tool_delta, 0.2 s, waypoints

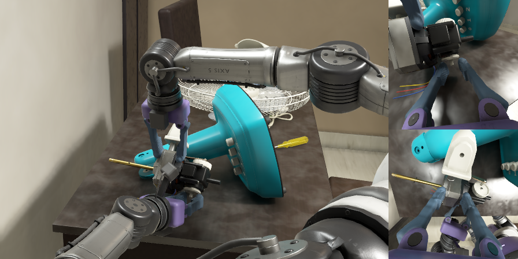R -33 463 997, 8 97 21, 94 0 -35, 33. L 11 551 946, 51 26 82, 86 -15 -49, 22. Camera 583, 1 38 92, 100 -4 0

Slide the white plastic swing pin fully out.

R500501495500501500467 L500501500501500499500
